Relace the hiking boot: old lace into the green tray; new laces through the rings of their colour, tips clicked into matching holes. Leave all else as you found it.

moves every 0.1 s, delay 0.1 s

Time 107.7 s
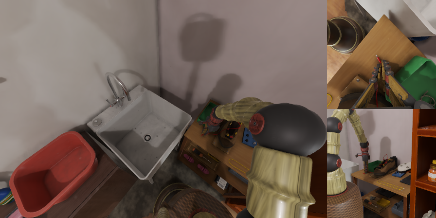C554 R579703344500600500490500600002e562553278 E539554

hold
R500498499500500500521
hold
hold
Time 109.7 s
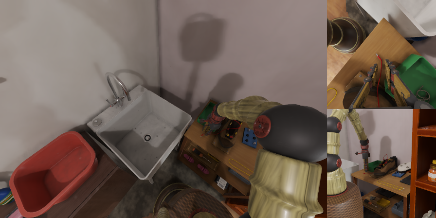C554 R579697344500600500490500600023e561550275 E539554

R498504499500489500500
R498508499500483500500
R498509499500481500500
R499509499500487500500
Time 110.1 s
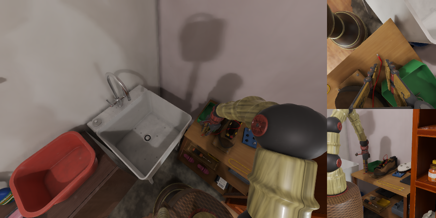C554 R579700344500600500473500596023e562552276 E539554

R499507499501494500500
R500505499
R500503498
R500501499500500500500
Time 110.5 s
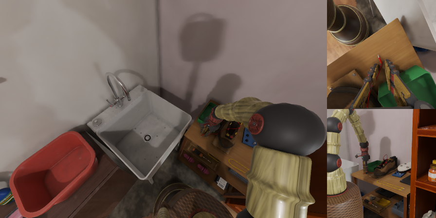C554 R578703344500600500465500594023e562553278 E539554

hold
hold
R500501498500500500490
R500501498500500500490
R500501498501500500490
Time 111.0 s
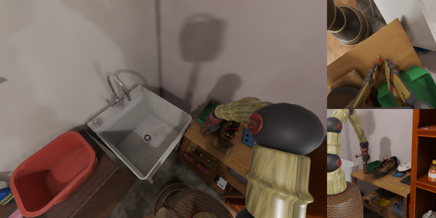C554 R578703344500600500464500593023e562554279 E539554

Re503500508
R500500499501500500491
R500500500500500500487
hold
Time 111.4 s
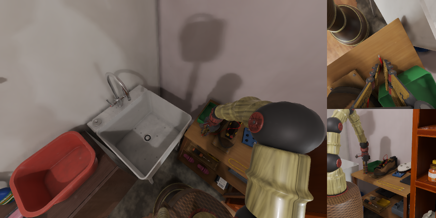C554 R578703344500600500464500593013e562553279 E539554

hold
hold
hold
hold
